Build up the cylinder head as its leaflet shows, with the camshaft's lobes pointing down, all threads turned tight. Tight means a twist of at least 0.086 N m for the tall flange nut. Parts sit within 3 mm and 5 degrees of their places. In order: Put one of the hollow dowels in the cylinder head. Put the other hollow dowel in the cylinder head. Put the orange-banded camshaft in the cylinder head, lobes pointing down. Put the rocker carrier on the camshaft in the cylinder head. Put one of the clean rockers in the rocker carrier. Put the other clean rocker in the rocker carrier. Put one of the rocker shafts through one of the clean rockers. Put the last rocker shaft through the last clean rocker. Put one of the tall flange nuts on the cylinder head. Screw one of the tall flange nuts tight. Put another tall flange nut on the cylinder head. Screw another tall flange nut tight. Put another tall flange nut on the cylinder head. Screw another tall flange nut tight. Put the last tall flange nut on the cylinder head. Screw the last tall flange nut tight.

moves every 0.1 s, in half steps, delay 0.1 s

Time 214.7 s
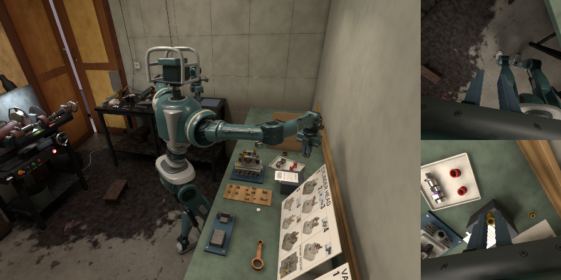C531 R610678504501600500585499447013e553618453 L469653632500600500544500410024e404620661

R443490514499410502500
R441496513499410502500
R443500514501410502500
R443502512501410502500
R443500512502410501500
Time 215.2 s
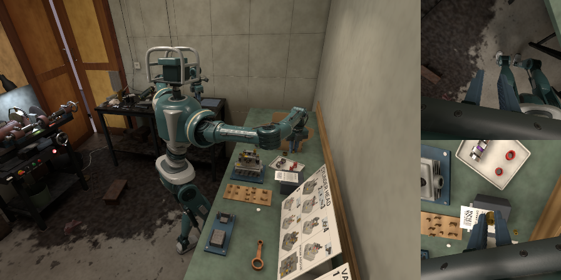C531 R594676507500600500595500531013e549620446 L469653632500600500544500410024e404620661

R443500512502410501500e486502482
R441500513500408500500
R443500514500410500500
R443500512501410502500
R443500512501410502500
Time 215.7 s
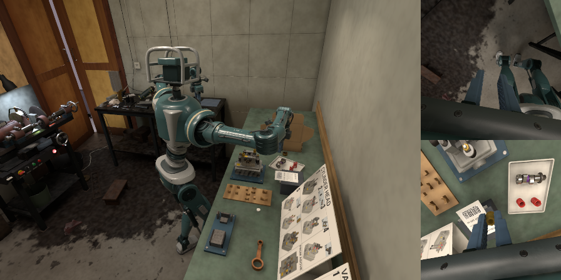C531 R578676511501600500538500593013e546622442 L469653632500600500544500410024e404620661

R441500511499410502500
R443498512500410500500e495494497
R443500514502410501500
R443498514501410502500
R443500512501412502500
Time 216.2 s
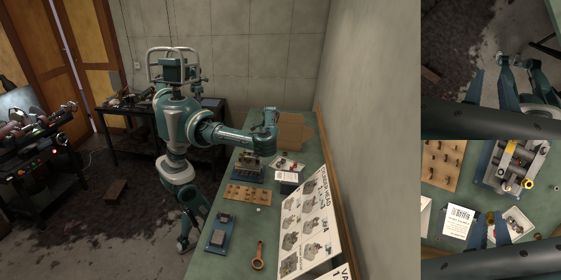C531 R562676514501600500453500588013e545622440 L469653632500600500545500410024e404621661

R446500510502414501500
R452510510500424500500
R463528509500440500500
R476534506501460502500
R487524501501480502500
